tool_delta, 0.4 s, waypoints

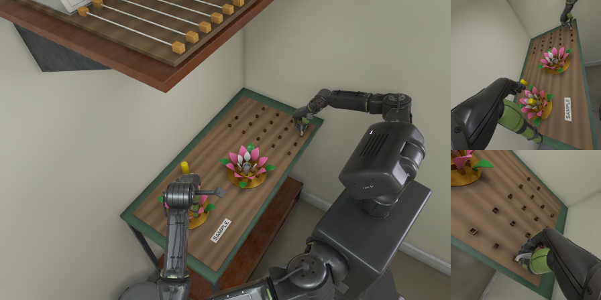R 322 1129 1031, 19 98 -11, -81 22 54, 1, tips 15 38 125, 24 54 126, 7 55 126, -10 40 60, -21 39 55. L -132 882 514, 0 100 0, 2 0 -100, 96, tips 15 12 123, 21 -106 124, 4 -106 125, -13 -107 122, -28 -104 102. Base. Camera 1192, -3 78 63, 100 4 0

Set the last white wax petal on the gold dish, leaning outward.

R501496480500501502499t502514495i498492497m499492497r500501497l500501497 L500500500500500500500t500500500 B500500500
